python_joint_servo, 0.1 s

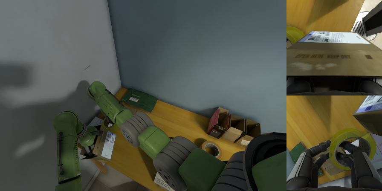R joints -28 48 16 27 124 128 56, 585 25 147, -9 -25 -96, -28 94 -22, 10, tips 19 -14 146, 18 12 146, -18 13 145, -18 -13 146. L joints 1 -17 56 74 86 -154 53, 446 129 150, -7 -31 -95, -94 32 -4, 107, tips 18 62 149, 18 -61 153, -18 -61 152, -18 61 151. Torso joints 740. Base. Camera 112 -19 837, 66 -17 -73, -25 -97 0
right.servo_j([-0.497, 0.835, 0.287, 0.463, 2.161, 2.231, 0.982])
right.gripper.move(0.010)
right.move_thumb(0.019, -0.014, 0.146)
right.move_index(0.018, 0.012, 0.146)
right.move_middle(-0.018, 0.013, 0.145)
right.move_ring(-0.018, -0.013, 0.146)
left.servo_j([0.023, -0.301, 0.973, 1.289, 1.493, -2.693, 0.924])
left.gripper.move(0.107)
left.move_thumb(0.018, 0.062, 0.149)
left.move_index(0.018, -0.061, 0.153)
left.move_middle(-0.018, -0.061, 0.152)
left.move_ring(-0.018, 0.061, 0.151)
torso.move(0.740)
base.move(0.000, 0.000, 0.000)

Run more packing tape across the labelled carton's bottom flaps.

right.servo_j([-0.486, 0.888, 0.243, 0.412, 2.148, 2.244, 0.986])
right.gripper.move(0.000)
right.move_thumb(0.019, 0.017, 0.128)
right.move_index(0.018, -0.029, 0.116)
right.move_middle(-0.018, -0.028, 0.117)
right.move_ring(-0.018, 0.028, 0.116)
left.servo_j([-0.080, -0.325, 0.999, 1.313, 1.294, -2.665, 0.826])
left.gripper.move(0.126)
left.move_thumb(0.018, 0.090, 0.137)
left.move_index(0.018, -0.096, 0.132)
left.move_middle(-0.018, -0.111, 0.120)
left.move_ring(-0.018, 0.111, 0.120)
